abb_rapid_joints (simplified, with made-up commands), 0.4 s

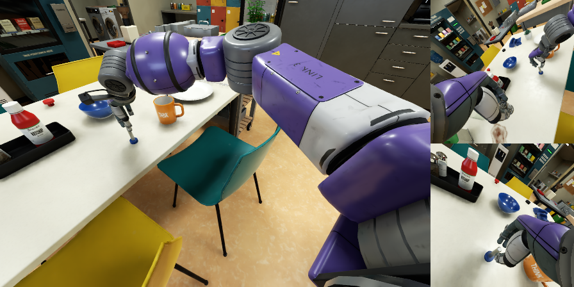R joints 134 28 -106 72 -109 55 -126, 717 -130 76, 0 0 -100, 100 -1 0, 20, tips 15 30 124, 23 65 125, 6 65 125, -10 40 66. L joints 128 42 -56 97 75 -93 31, 588 148 278, 0 0 -100, -94 34 0, 18, tips 15 -29 124, 24 -61 125, 6 -63 125, -10 -42 56. Torso joints 257. Base. Head -42 43. Camera 191 -55 403, 54 -49 -68, -67 -74 0
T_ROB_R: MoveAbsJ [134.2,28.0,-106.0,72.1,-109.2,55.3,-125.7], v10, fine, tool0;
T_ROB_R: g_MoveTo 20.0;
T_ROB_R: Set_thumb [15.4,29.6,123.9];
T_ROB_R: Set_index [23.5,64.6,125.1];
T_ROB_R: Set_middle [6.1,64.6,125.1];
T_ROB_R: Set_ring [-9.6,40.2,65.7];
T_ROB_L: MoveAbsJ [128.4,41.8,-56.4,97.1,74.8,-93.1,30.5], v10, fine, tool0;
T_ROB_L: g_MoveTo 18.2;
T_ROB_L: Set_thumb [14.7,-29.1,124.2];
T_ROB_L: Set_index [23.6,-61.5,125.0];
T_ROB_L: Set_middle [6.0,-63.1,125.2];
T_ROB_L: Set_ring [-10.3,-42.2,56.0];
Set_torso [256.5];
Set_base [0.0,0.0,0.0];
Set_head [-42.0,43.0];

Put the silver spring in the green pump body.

T_ROB_R: MoveAbsJ [131.8,27.7,-106.7,71.6,-111.5,53.2,-124.2], v80, fine, tool0;
T_ROB_R: g_MoveTo 16.8;
T_ROB_R: Set_thumb [15.4,30.9,124.4];
T_ROB_R: Set_index [23.5,63.2,125.0];
T_ROB_R: Set_middle [6.1,62.7,124.5];
T_ROB_R: Set_ring [-9.7,40.3,66.3];
T_ROB_L: g_MoveTo 3.2;
T_ROB_L: Set_thumb [16.0,-37.6,122.5];
T_ROB_L: Set_index [22.9,-57.1,123.6];
T_ROB_L: Set_middle [5.6,-58.7,123.1];
T_ROB_L: Set_ring [-10.3,-42.2,55.9];
